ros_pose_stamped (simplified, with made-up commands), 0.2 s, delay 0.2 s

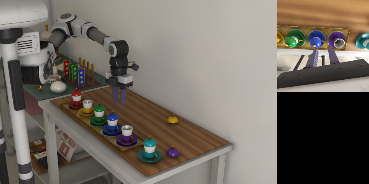R 543 -140 928, 0 0 -100, 26 -97 0, 30. Base. Camera -272 -1380 1555, 55 75 -37, 81 -59 1
pose: {position: {x: 0.5434, y: -0.1403, z: 0.9281}, orientation: {x: -0.991, y: -0.132, z: 0.001, w: 0.000}}
gripper: {position: 0.0297}
base: {forward: 0.0000, left: 0.0000, turn_left: 0.000}

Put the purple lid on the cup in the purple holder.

pose: {position: {x: 0.5720, y: -0.2405, z: 0.9370}, orientation: {x: -0.991, y: -0.132, z: 0.001, w: 0.001}}
base: {forward: -0.0001, left: 0.0002, turn_left: 0.000}
